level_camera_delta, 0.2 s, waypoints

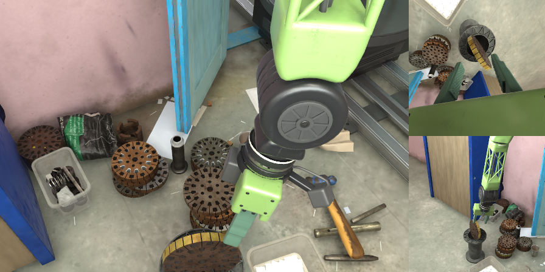R 46 536 270, -23 97 -12, -19 -17 -97, 58. Camera 880, 0 78 63, 100 0 0

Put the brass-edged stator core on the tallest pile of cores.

R496509500505485511497
